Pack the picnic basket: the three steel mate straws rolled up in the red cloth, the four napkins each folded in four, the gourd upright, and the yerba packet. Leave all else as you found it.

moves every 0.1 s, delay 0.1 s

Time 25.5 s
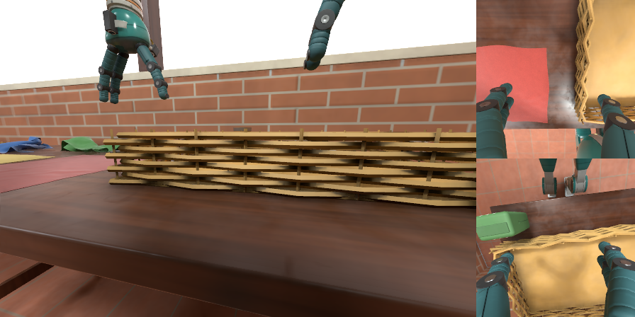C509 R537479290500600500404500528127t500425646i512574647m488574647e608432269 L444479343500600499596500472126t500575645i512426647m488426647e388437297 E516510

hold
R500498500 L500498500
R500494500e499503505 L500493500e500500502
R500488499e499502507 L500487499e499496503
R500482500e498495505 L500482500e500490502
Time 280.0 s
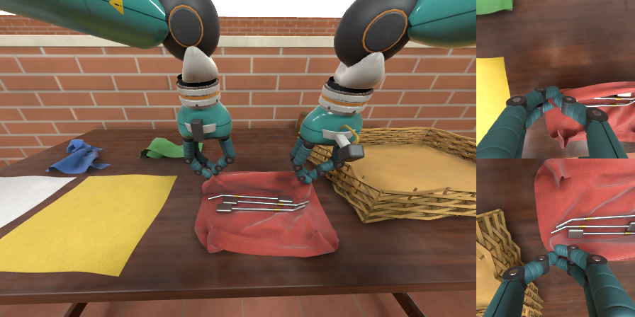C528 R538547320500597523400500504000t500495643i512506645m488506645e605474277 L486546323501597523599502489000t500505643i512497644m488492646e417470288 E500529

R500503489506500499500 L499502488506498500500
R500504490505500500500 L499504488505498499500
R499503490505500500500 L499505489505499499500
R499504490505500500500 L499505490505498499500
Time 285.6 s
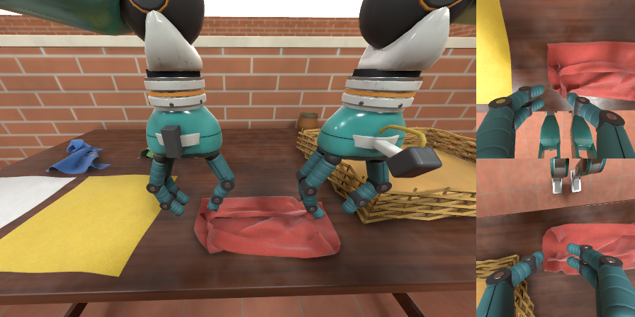C528 R537545297500600500400500504035t500474646i512525647m488525647e607472276 L484545299500600500600500496034t500526646i512475647m488475647e412470286 E500529

R498506496 L503507501t500497500i500503500m500503500
R496510493t500504499i500497499m500497499 L504510502t500496499i500503499m500503499
R495513492t500503500i500497500m500497500 L506513502t500496500i500503500m500503500
R496515493500501500500t500503500i500498500m500498500 L505516501t500497499
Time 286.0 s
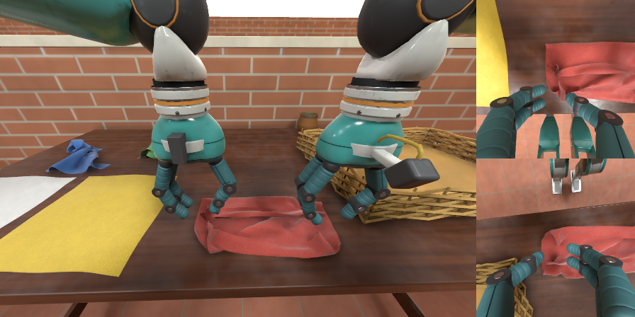C528 R536548295500600500400500504033t500474645i512524646m488524646e607473276 L485548300500600500600500496029t500523646i512477647m488477647e413471286 E500529

R498516495t500506498i500495499m500495499 L503517501t500493498i500505499m500505499
R499517497t500501500i500499500m500499500 L502517501t500498500i500501500m500501500
R500517499t500505499i500496499m500496499 L501516501t500495499i500504499m500504499
R500514500t500498501i500501501m500501501 L500513500t500503501i500500501m500500501
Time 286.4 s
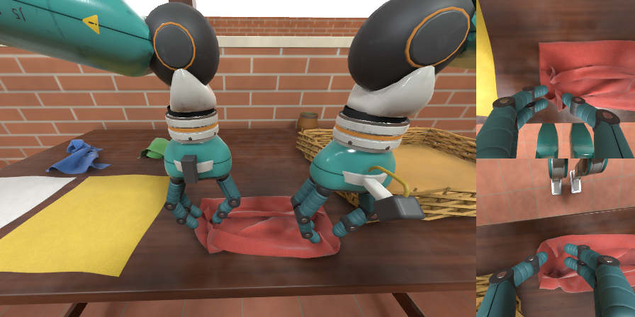C528 R534555293500600500400500505024t500480644i512520646m488520646e605478276 L486555300500600500600500496020t500518644i512481646m488481646e416476287 E500529

R500510500 L500509500t500503501
hold
R500501500 L500501500
hold
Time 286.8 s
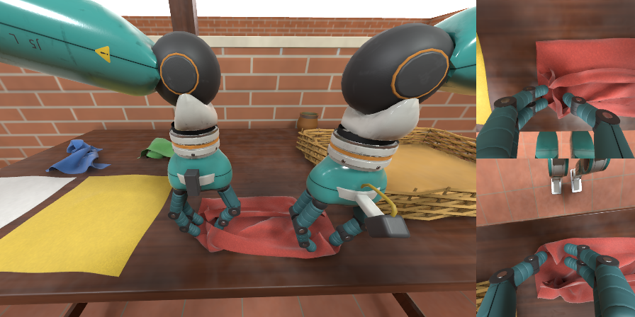C528 R535559293500600500400500504026t500478645i512521647m488521647e605481276 L486559300500600500600500496023t500520645i512481647m488480647e416478287 E500529

hold
Ri500499500m500499500 Lt500499500i500501500m500501500
Rt500501500
Rt500499500 L500500499i500502500
Rt500505499i500496499m500496499 Lt500499500m500502500
Rt500510497i500492498m500492498 L499501499m500501500
Rt500513496i500490497m500490497 Lt500495498i500505498m500505498
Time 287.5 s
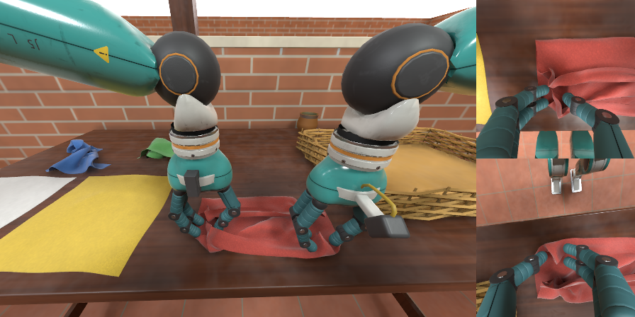C528 R534559293500600500400500504022t500480645i512518646m488518646e605481276 L486559300500600500600500496020t500519645i512482647m488482647e416479287 E500529

R499500500t500508498i500493498m500493498 L500500499t500490496i500508497m500508497
Rt500497503i500501502m500501502 L500500499t500488495i500510496m500510496
Rt500496502i500502501m500502501 L500500499t500491497m500507498
Rt500503500i500497500m500497500 Li500505499m500505499
